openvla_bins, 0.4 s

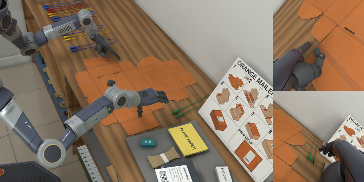R 61 63 1508, 27 56 79, 79 -60 16, 96, tips 15 -12 123, 21 106 124, 4 106 125, -13 107 122, -28 104 102. L -194 -170 1878, -29 77 57, -92 -6 -40, 0, tips 48 -85 80, 27 -145 95, 5 -35 69, -8 -27 72, -17 -29 88. Base. Camera 1925, 4 -76 -65

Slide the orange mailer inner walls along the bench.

172 104 175 138 124 103 255 128 128 128 128 128 128 128 128 128 128 128 128 128 128 128 128 131 131 128 128 128 0 125 129 130 128 128 128 128 124 124 128 125 123 128 128 125 128 128 128
